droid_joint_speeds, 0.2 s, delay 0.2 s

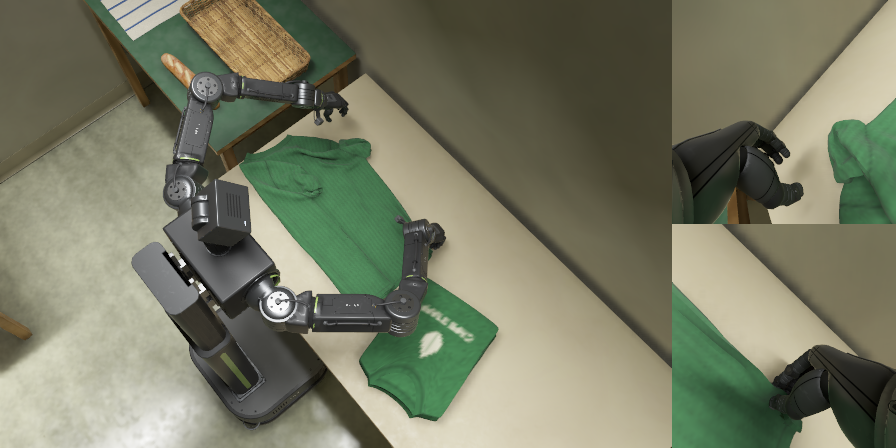R joints 86 46 -108 89 63 -52 59, 588 -238 28, -17 1 -99, 98 -5 -17, 0, tips 13 29 105, 22 40 105, 4 42 107, -11 38 102, -23 40 92. L joints 106 47 -124 88 77 -37 42, 631 251 117, 0 0 -100, -99 17 0, 33, tips 13 -17 104, 18 -63 105, 3 -63 105, -11 -63 102, -23 -65 92. Torso joints 688. Base. Camera -84 -728 2030, 23 33 -92, 77 -64 -4

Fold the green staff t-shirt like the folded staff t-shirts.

[0.00, 0.00, 0.00, 0.00, 0.00, 0.00, 0.00, 1.00, 0.000, 0.000, 0.000, 0.000, 0.000, 0.000, 0.000, 0.000, 0.000, 0.000, 0.000, 0.000, 0.000, 0.000, 0.000, -0.08, -0.10, 0.01, 0.11, -0.57, -0.25, 1.00, 0.64, 0.001, -0.010, 0.002, 0.000, 0.005, 0.000, 0.000, 0.000, 0.000, 0.002, 0.005, 0.000, 0.000, 0.005, 0.000, 0.001, 0.000, 0.000, 0.00]
